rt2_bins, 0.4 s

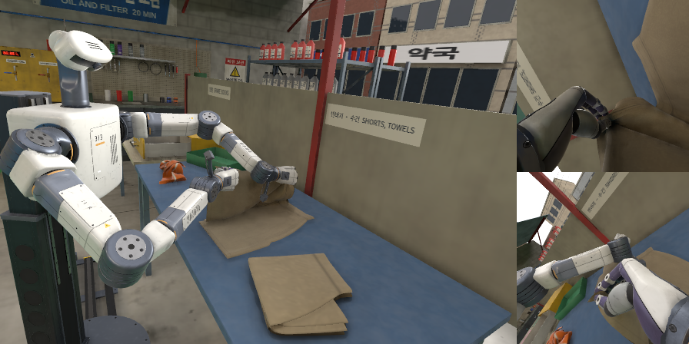R 473 173 240, -35 93 -9, 93 36 0, 0, tips 15 33 123, 21 46 124, 5 47 125, -12 47 121, -27 49 109. L 746 386 154, 12 94 -31, -99 13 1, 0, tips 16 -40 124, 21 -53 125, 4 -53 125, -12 -47 121, -28 -49 109. Base. Camera 601 -886 580, 1 95 -30, 100 2 8

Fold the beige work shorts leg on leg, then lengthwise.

0 142 105 110 133 130 128 255 128 128 128 128 128 128 128 128 128 128 128 128 128 128 128 136 113 118 131 128 129 255 128 128 128 128 128 128 128 128 128 128 128 128 128 128 128 128 128 128
